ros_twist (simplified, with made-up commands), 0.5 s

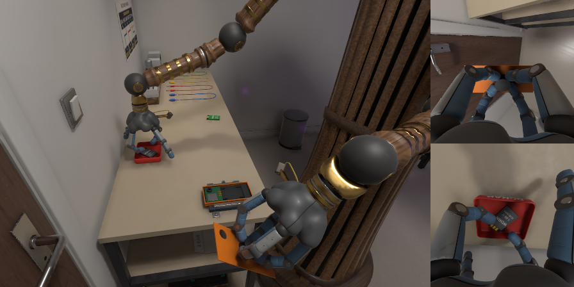R 688 -465 838, 1 0 -100, 87 49 0, 45, tips 0 -32 163, 135 0 166, 0 33 163, -135 0 166. L 634 187 964, 58 -26 -77, -77 -48 -42, 27, tips 0 23 173, 20 1 172, 2 -24 174, -26 4 174. Base. Camera 837 400 1415, -41 -72 -56, -87 49 1

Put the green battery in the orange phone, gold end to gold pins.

right_twist: {linear: {x: -0.053, y: -0.020, z: 0.127}, angular: {x: -0.14, y: -0.34, z: 0.09}}
right_gripper: {position: 0.045}
right_thumb: {thumb_x: 0.000, thumb_y: 0.000, thumb_z: 0.000}
right_index: {index_x: 0.010, index_y: 0.000, index_z: -0.008}
right_middle: {middle_x: 0.000, middle_y: 0.000, middle_z: 0.000}
right_ring: {ring_x: -0.010, ring_y: 0.000, ring_z: -0.009}
left_twist: {linear: {x: -0.001, y: 0.000, z: 0.001}, angular: {x: 0.00, y: 0.00, z: 0.00}}
left_gripper: {position: 0.012}
left_thumb: {thumb_x: 0.000, thumb_y: 0.002, thumb_z: -0.002}
left_index: {index_x: 0.000, index_y: 0.000, index_z: 0.000}
left_middle: {middle_x: 0.000, middle_y: 0.000, middle_z: 0.000}
left_ring: {ring_x: 0.000, ring_y: 0.000, ring_z: 0.000}
cmd_vel: {linear: {x: 0.000, y: 0.000}, angular: {z: 0.000}}
